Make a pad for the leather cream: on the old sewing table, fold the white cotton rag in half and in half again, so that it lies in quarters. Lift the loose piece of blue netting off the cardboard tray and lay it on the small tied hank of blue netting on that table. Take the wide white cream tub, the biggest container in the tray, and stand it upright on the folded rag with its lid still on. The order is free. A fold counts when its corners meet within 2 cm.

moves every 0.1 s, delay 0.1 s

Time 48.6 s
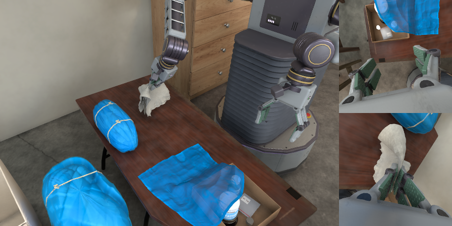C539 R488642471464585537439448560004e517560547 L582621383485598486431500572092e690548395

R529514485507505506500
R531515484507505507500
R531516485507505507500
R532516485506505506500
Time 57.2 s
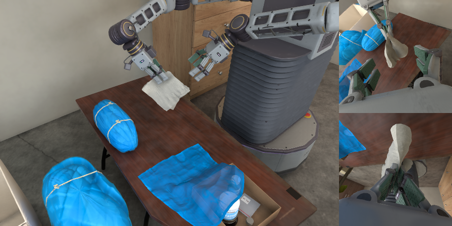C539 R494630467557582504499496600004e515572549 L527619466429571501502500600095e640545404

hold
hold
R502498500 L501499499
R503498500
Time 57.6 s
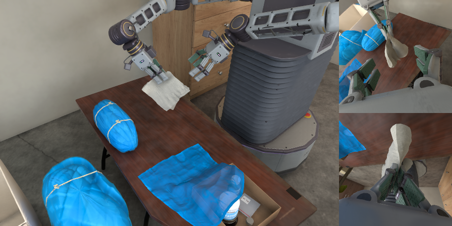C539 R494630467557582504499496600004e515572549 L527619466429571502502500600095e640545404

hold
hold
L501498500
hold
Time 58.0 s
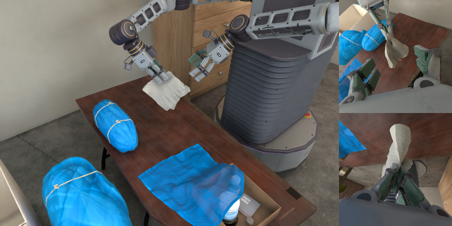C539 R494630466557582504499496600004e515572549 L527620466429571501502500600095e640545404

hold
hold
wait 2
R500499502501498501500 L506497492501498499500
R499499503502495502500 L511495482501496497500
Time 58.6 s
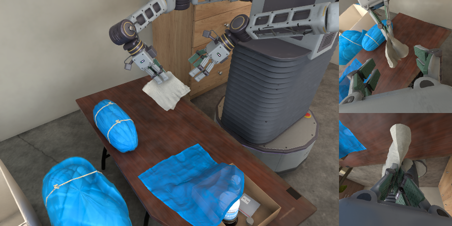C539 R494630467557582504499496600004e515572549 L527619466430571501502500600095e640545404

R498500505502492503500 L518492470502493495500
R498500506502490504500 L524491462503490493500
R497500507503489505500 L527490456503489492500
R496500508503487506500 L528490454503488491500e534493492
